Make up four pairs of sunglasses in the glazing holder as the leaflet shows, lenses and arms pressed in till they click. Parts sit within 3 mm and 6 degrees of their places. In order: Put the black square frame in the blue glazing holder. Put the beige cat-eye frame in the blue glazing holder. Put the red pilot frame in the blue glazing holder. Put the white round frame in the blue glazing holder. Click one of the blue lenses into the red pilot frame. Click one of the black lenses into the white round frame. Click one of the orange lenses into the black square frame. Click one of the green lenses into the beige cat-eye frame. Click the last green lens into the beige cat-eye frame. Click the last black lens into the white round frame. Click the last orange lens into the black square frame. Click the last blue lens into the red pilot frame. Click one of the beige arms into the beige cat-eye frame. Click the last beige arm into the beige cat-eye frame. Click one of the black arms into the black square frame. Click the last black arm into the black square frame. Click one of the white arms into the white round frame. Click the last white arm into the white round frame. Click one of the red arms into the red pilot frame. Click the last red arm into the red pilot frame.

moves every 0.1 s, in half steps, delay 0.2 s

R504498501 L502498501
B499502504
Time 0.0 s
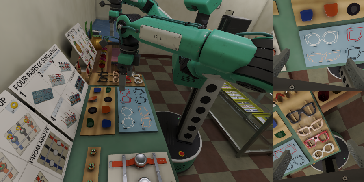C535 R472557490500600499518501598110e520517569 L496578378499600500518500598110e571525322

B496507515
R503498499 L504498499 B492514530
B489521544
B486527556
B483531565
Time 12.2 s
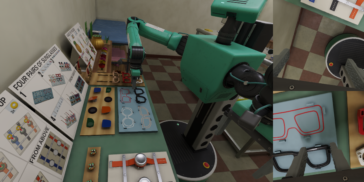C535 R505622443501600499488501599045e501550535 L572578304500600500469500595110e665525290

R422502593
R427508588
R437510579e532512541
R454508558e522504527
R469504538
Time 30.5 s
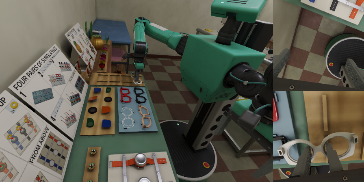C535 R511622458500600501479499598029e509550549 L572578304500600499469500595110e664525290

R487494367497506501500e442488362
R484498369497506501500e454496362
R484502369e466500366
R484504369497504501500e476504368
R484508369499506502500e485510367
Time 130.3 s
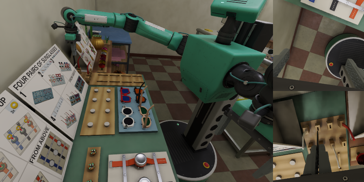C535 R413585462500600500488500599003e494543509 L572578304500600500469500595110e665525290

R533456497
R567488492
R598508489e524488587
R619516484e527490589
R630520481e525498577
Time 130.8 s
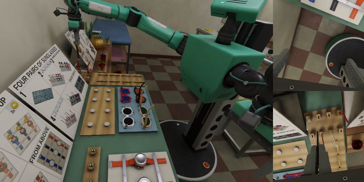C535 R424572461499600501488499599003e497534513 L572578304500600500469500595110e665525290

R633522478e525502566
R633522478e523502555
R633526478e520504545
R633530480e518504538
R633534480e514504531
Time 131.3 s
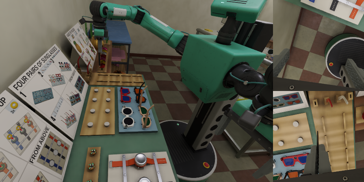C535 R458577455499600501488499599003e505532533 L572578304500600500469500595110e665525290

R631536480e510504521
R631536480499500497500e506502513
R628538481e501500503
R618534481e497498497
R602532484e493498489
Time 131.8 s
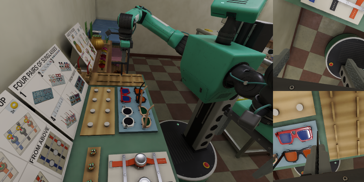C535 R496588449499600501488499599003e509533541 L572578304500600500469500595110e665525290

R569532491499500497500e493502489
R536532496
R513522498
hold
hold
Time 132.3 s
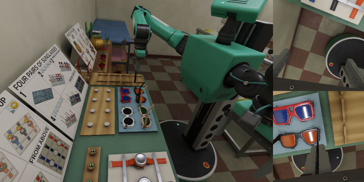C535 R511596446500600500488500599003e508533539 L572578304500600500469500595110e664525290

hold
R508516503
R513534505
R511534504
R506524502
R504520501
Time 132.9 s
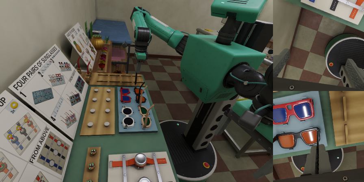C535 R513600447500600500488500599003e506535539 L572578304499600500469500595110e665525290

R501518503
R501516503
R501518503
R499518502
hold
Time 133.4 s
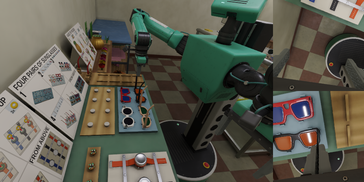C535 R513605447500600500488500599003e505537538 L572578304499600500469500595110e665525290

hold
hold
R501508503
R501500503500500500512e502494501
R501498503
hold
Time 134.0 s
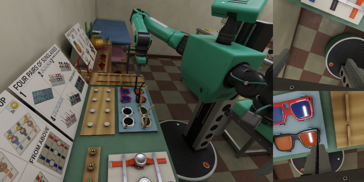C535 R513605447500600500488500599003e506537538 L572578304500600500469500595110e664525290

hold
R501494503
R499470502
R499446502498500499507
R495438502
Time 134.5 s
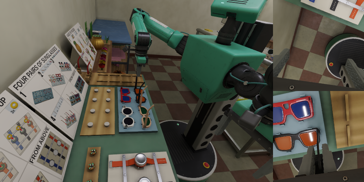C535 R513604447500600501488499599015e506536539 L572578304500600500469500595110e665525290

R480444508
R448464519e512494515
R416484531e511508523
R391494541e508518524
R379496545e506518519
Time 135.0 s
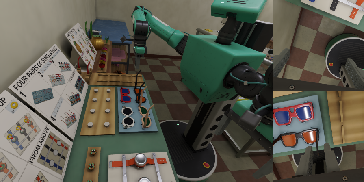C535 R505591449500600500488500599022e510534543 L572578304499600500469500595110e664525290

R377496547501500503500
R377500545
R375504546
R375508546
R375514546e481512476
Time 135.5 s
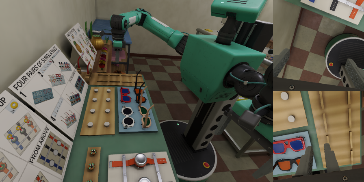C535 R473590461500600500488500599022e509539546 L572578304499600500469500595110e665525290

R377516545e479508469
R385514541
R397514537
R424510528
R453506517
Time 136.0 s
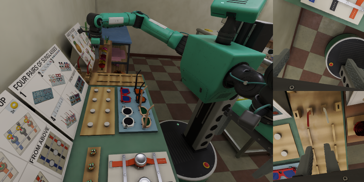C535 R443593471501600500488501599022e505542540 L572578304499600500469500595110e665525290

R480502508
R495500502
hold
hold
hold
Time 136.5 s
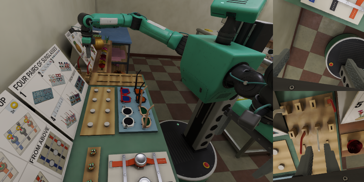C535 R431595476500600500488500599022e502543536 L572578304499600500469500595110e665525290

R502498501
hold
R503498499
R503498499
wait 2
R502512501
R502530501
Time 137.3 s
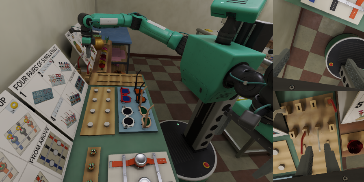C535 R431595475500600500488500599022e502543536 L572578304500600500469500595110e665525290

R502544501
R502548501
R504538501
R503526503
R501514503
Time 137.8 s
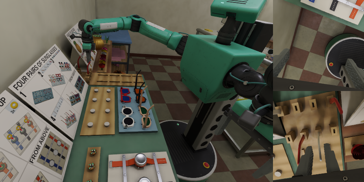C535 R431605475500600500488500599022e502547536 L572578304500600500469500595110e665525290

R502508501
hold
hold
R501498503500500500478
hold
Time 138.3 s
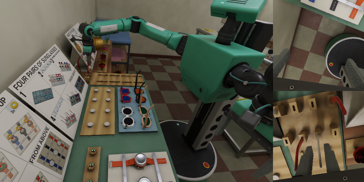C535 R431608475500600500488500599022e502549536 L572578304500600500469500595110e665525290

R502498501
hold
hold
hold
R502470501e500482494
R500438500
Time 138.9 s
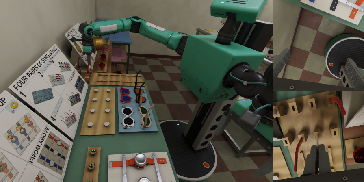C535 R431608475500600500488500599003e502549536 L572578304500600500469500595110e665525290

R503402499
R503384497
R505380493
R509392486
R522422468e501460473
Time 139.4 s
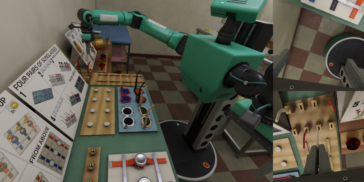C535 R431583474500600500488500599003e503539534 L572578304500600500469500595110e665525290

R537456445
R554486422
R565504402
R570516396
R571520392e487490453
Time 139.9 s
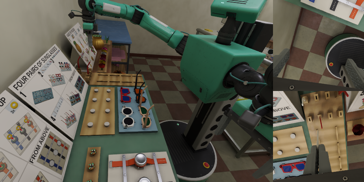C535 R442573457500600500488500599003e502532527 L572578304500600500469500595110e665525290

R571522394
R570520396
R570522396
R570522396e488494428
R571520394e490494422
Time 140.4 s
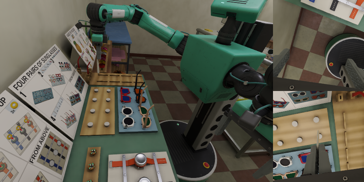C535 R461579428500600500488500599003e499530513 L572578304500600500469500595110e665525290

R571520394e492496416
R570522396e495498413
R569522397
R570520396
R570520396
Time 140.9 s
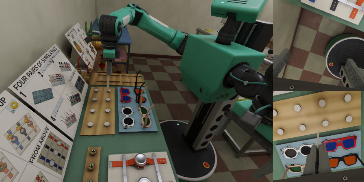C535 R480585399500600501488499599003e497529490 L572578304500600500469500595110e665525290

R570520396e516504397
R569520399
R560518411499500502500
R549518429
R531522456
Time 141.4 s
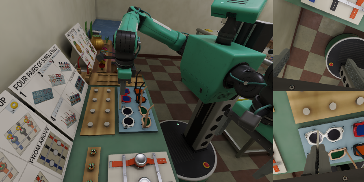C535 R496591373500600501488499599003e500530468 L572578304500600500469500595110e665525290

R516524480
R504516495
hold
hold
R503498503
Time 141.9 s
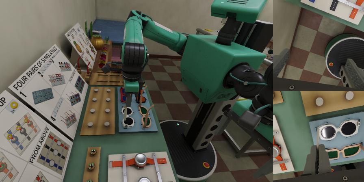C535 R502596364500600501488499599003e503533457 L572578304500600500469500595110e664525290

R503500503
R509514503
R515530505
R513532505
R506524502
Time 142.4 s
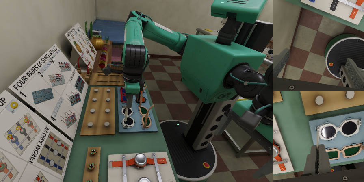C535 R504599364500600501488499599003e502535457 L572578304499600500469500595110e665525290

R503520503
R501516503
R501514503
R501518503
R501518503
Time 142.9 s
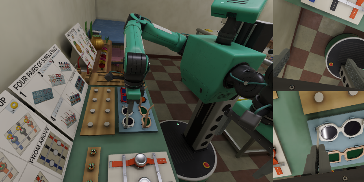C535 R504604364500600500488500599003e502537457 L572578304499600500469500595110e665525290

Re501502496
hold
hold
R501508503
R501500503500500500512
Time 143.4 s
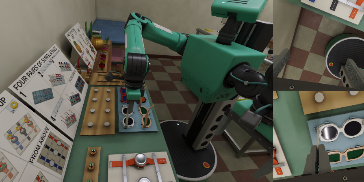C535 R504604364500600500488500599003e502536456 L572578304499600500469500595110e664525290

R501498503
hold
hold
R501492503
R501472503
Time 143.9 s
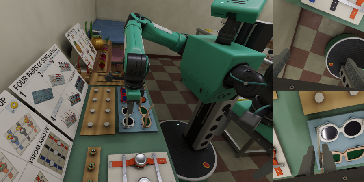C535 R504604364500600500488500599015e502536457 L572578304500600500469500595110e664525290

R499448502498500499507
R495438507
R488442517500500500500
R465464538
R442484560
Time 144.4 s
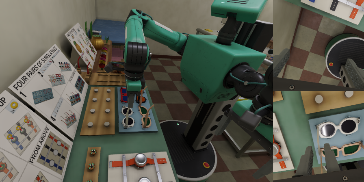C535 R504594365500600500488500599022e503532458 L572578304499600500469500595110e665525290

R423494578
R414494590e479504575
R411494593e483504577
R411494591e485508571
R411496591e487512565
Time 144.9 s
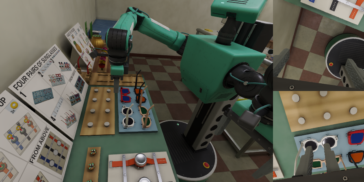C535 R485590383500600500488500599022e498531474 L572578304500600500469500595110e665525290

R409496592e490514562
R409498592e492516557
R411500593e494516551
R411504591e494518545
R411508591e495520538
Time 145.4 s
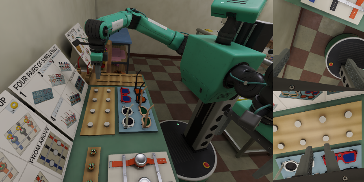C535 R460590408500600500488500599022e495534493 L572578304499600500469500595110e665525290

R411510591e495520530
R411510591e496522524
R409508592e495522515
R411510591502500501500e494522504
R419508583e495522496
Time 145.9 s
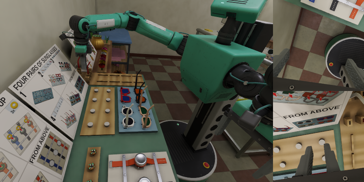C535 R433593434500600499488501599022e494540505 L572578304499600500469500595110e665525290

R429508572e494520487
R449504554
R468502535
R486500516
hold
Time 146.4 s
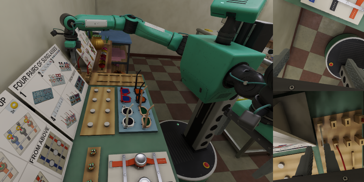C535 R417595451500600500488500599022e493544504 L572578304500600500469500595110e665525290

hold
hold
R501512503
R503530503
R503544503
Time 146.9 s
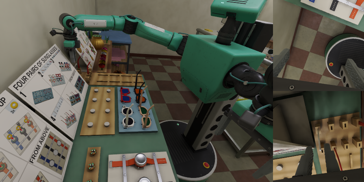C535 R415595452500600500488500599022e493544504 L572578304499600500469500595110e665525290

R501548503
R502542501
R502528501
R504514501
R504508501
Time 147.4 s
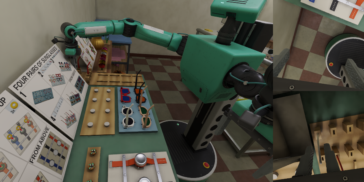C535 R415607452500600500488500599022e492550505 L572578304500600500469500595110e665525290

hold
hold
R501498503500498500478
hold
hold
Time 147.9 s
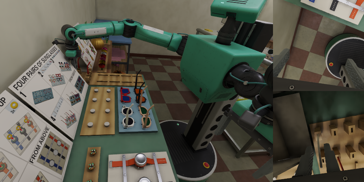C535 R415608452500600500488500599022e492550505 L572578304500600500469500595110e665525290

hold
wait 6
R503468503
R501434503
R501398503
R502378501
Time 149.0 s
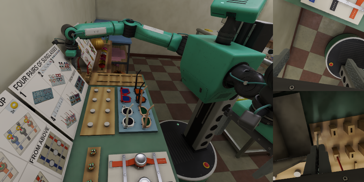C535 R415606452500600500487500599003e492549505 L572578304500600500469500595110e665525290

R502376501
R504390501500502500500
R512422496
R526454486
R557488465e509478527
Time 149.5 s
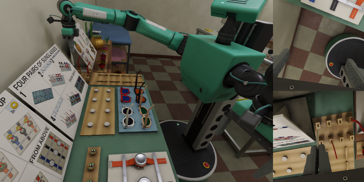C535 R416577452500600500488500599003e495537500 L572578304500600500469500595110e665525290

R585508448
R604516436
R611520430
R614522427
R613522428e504492501
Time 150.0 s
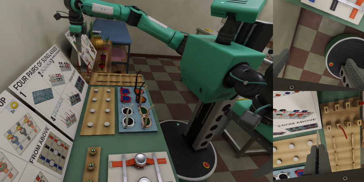C535 R435574439499600501488499599003e497531508 L572578304500600500469500595110e665525290

R613524428e502492490
R611528428e499496480
R611534430e498498471
R609538429e496500464
R608538431498500499500e495500456
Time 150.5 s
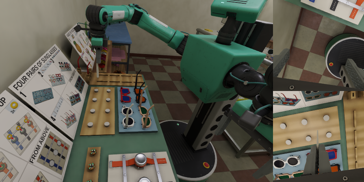C535 R465581419499600501488499599003e498529505 L572578304500600500469500595110e665525290

R607536433e496502447
R597534439e498502446
R580532448e499502451
R552530468
R528530487
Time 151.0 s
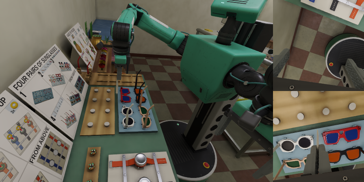C535 R490590402499600501488499599003e497528495 L572578304500600500469500595110e665525290

R510520497
hold
R501498503
hold
R503500503
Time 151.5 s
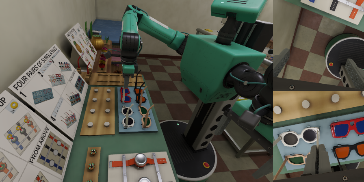C535 R498596397500600500488500599003e497530490 L572578304500600500469500595110e665525290

R508516503
R514530503
R509532503
R503524503
R501518503
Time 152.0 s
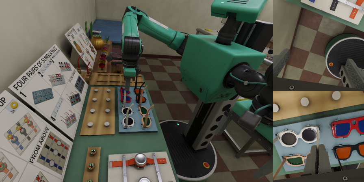C535 R499600398500600500488500599003e496531490 L572578304499600500469500595110e665525290

R504516501
R503516503
R501516503
R501518503
hold
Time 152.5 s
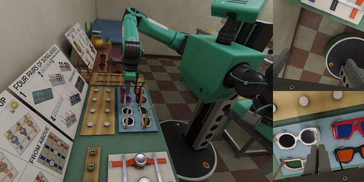C535 R499604398499600500488500599003e495534489 L572578304499600500469500595110e665525290

hold
R501508503
R501500503499498497512
R501498503
hold
hold
